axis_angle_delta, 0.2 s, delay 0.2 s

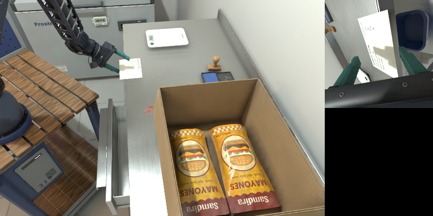R 325 438 928, 54 54 -64, -45 -45 -77, 80. Camera 1012 -146 1635, -39 52 -76, 79 61 0

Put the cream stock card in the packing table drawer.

position: 1.0 1.0 -0.6; rotation: -0.54 0.62 0.57 0.1
